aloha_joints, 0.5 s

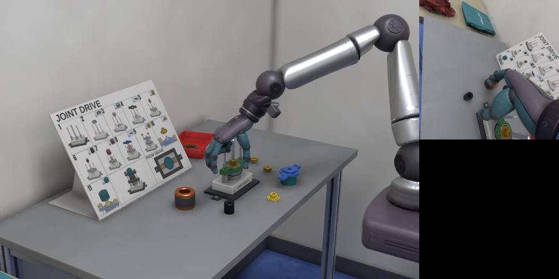R joints 44 35 79 107 -37 34 -1, 495 195 126, 0 0 -100, 67 74 -1, 70, tips 15 4 125, 24 89 125, 7 89 125, -10 41 66, -21 40 59. Torso joints 601. Base. Camera -253 1469 749, 50 -79 -35, -84 -54 0
[0.769, 0.616, 1.385, 1.861, -0.637, 0.589, -0.016, 0.73, 0.015, 0.004, 0.125, 0.024, 0.089, 0.125, 0.007, 0.089, 0.125, -0.010, 0.041, 0.066, -0.021, 0.040, 0.059, 0.601, 0.000, 0.000, 0.000]

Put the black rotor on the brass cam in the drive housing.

[0.587, 0.654, 1.159, 1.950, -0.764, 0.383, 0.078, 0.73, 0.015, 0.004, 0.125, 0.024, 0.089, 0.125, 0.007, 0.089, 0.125, -0.010, 0.041, 0.066, -0.022, 0.040, 0.058, 0.601, 0.000, 0.000, 0.000]
